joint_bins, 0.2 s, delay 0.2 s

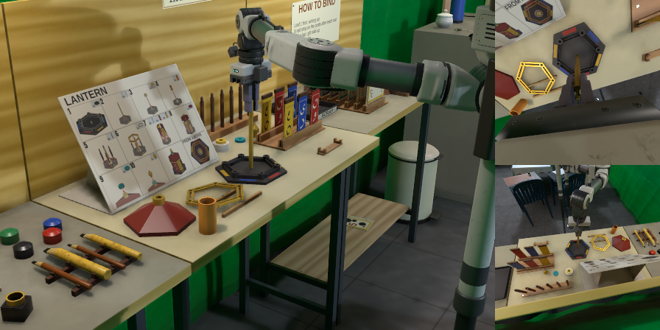R joints -55 97 88 72 -96 -94 149, 826 203 187, 0 0 -100, 25 -97 0, 12. Torso joints 676. Base. Camera -519 1081 677, 78 -50 -38, -54 -84 0

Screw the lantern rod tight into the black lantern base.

128 129 129 128 127 128 128 55 128 128 128 128
